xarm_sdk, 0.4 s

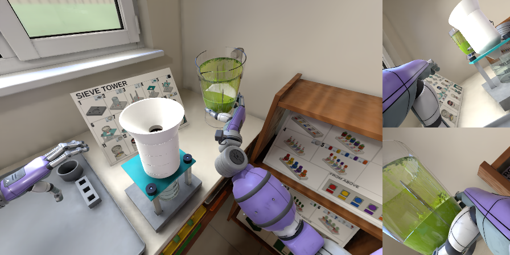R 595 -270 235, 99 14 4, 12 -94 33, 96, tips 17 -6 124, 21 110 119, 1 99 127, -24 90 124. L 529 213 120, 35 -61 -71, -36 61 -71, 96, tips 16 36 106, 21 -130 107, 4 -131 108, -13 -131 105. Base. Head -18 39. Camera 180 -27 507, 74 -24 -63, -31 -95 0
right.set_servo_cartesian([594.7, -270.3, 234.8, 83.0, -70.5, 104.7])
right.set_gripper_position(850)
right.move_thumb(16.8, -6.4, 123.8)
right.move_index(20.9, 110.0, 119.2)
right.move_middle(0.7, 99.3, 127.1)
right.move_ring(-24.3, 90.5, 124.3)
left.set_servo_cartesian([528.9, 213.3, 119.6, -135.1, -0.4, -150.2])
left.set_gripper_position(850)
left.move_thumb(15.6, 36.2, 106.1)
left.move_index(20.8, -129.9, 106.8)
left.move_middle(4.1, -130.7, 107.9)
left.move_ring(-12.6, -131.0, 104.8)
base.move(0.0, 0.0, 0.0)
head.move(-17.9, 39.3)

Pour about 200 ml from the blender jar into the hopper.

right.set_servo_cartesian([561.3, -244.6, 291.1, 75.3, -58.0, 109.2])
right.set_gripper_position(718)
right.move_thumb(14.8, 16.6, 123.8)
right.move_index(20.9, 111.1, 118.5)
right.move_middle(4.3, 78.2, 126.0)
right.move_ring(-19.9, 75.4, 124.4)
left.set_servo_cartesian([528.4, 213.8, 119.8, -135.1, -0.3, -150.2])
left.move_thumb(15.8, 36.6, 105.7)
left.move_index(21.0, -130.6, 106.7)
left.move_middle(4.2, -130.3, 107.6)
left.move_ring(-12.6, -131.0, 104.7)
